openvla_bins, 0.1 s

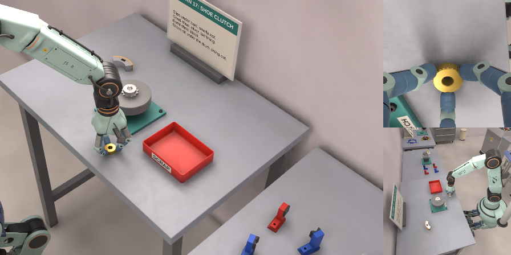R -234 56 1523, -7 70 71, -100 -8 -2, 29, tips 0 -22 146, 19 12 146, -20 12 146. Base. Camera 1155, 6 -70 -71

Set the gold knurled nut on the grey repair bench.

128 124 123 128 128 128 93 128 119 128 136 132 128 120 132 128 128 128 128
